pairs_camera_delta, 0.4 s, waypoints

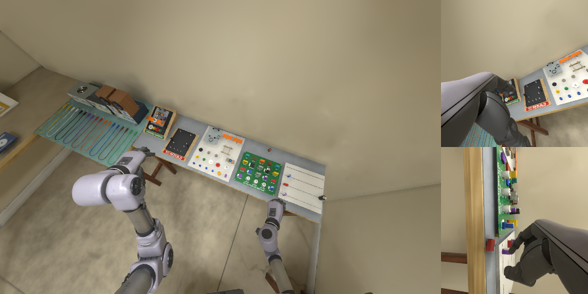R 327 324 808, 74 11 66, -12 -95 29, 12, tips 15 28 125, 22 65 126, 5 43 74, -11 40 66, -27 38 59. L -290 81 579, -6 38 92, -5 92 -38, 96, tips 15 12 123, 26 -105 124, 5 -106 125, -16 -106 122, -40 -102 103. Base. Head -6 64. Camera 930, 0 -43 -90

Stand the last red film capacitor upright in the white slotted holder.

R: position x=+0 y=+0 z=+0 rotation rx=+0.1 ry=-0.1 rz=+0.0 grip=+1 thumb thumb_x=+0 thumb_y=+0 thumb_z=+0 index index_x=-1 index_y=+0 index_z=+0 middle middle_x=+0 middle_y=+0 middle_z=+0 ring ring_x=+0 ring_y=+0 ring_z=+0 little little_x=+0 little_y=+0 little_z=+0 | L: position x=+0 y=+0 z=+0 rotation rx=+0.0 ry=-0.2 rz=+0.1 thumb thumb_x=+0 thumb_y=+0 thumb_z=+0 little little_x=+0 little_y=+0 little_z=+0 | base forward=-68 left=-67 turn_left=+13.8
